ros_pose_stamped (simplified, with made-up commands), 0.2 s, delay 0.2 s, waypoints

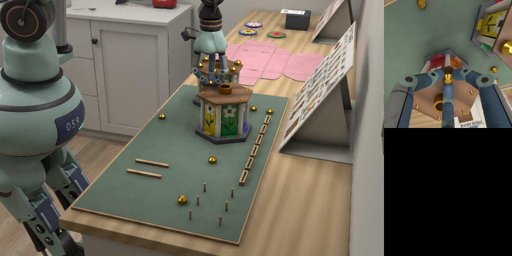R 433 154 146, 1 0 -100, 77 63 0, 17, tips 0 -16 146, 14 8 146, -14 8 146. Base. Camera 767 -1017 634, -28 84 -46, 95 32 0
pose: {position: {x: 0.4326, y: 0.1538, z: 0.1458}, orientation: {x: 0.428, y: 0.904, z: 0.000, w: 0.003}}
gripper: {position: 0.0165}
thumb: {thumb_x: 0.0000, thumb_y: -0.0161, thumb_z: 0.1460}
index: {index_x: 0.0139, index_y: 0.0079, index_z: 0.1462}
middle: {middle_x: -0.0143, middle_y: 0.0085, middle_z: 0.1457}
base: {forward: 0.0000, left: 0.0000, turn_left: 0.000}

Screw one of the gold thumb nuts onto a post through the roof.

pose: {position: {x: 0.4329, y: 0.1534, z: 0.1465}, orientation: {x: 0.801, y: 0.599, z: -0.001, w: 0.002}}
gripper: {position: 0.0024}
thumb: {thumb_x: 0.0000, thumb_y: -0.0077, thumb_z: 0.1422}
index: {index_x: 0.0023, index_y: 0.0020, index_z: 0.1403}
middle: {middle_x: -0.0044, middle_y: 0.0016, middle_z: 0.1400}
base: {forward: 0.0001, left: -0.0002, turn_left: 0.000}
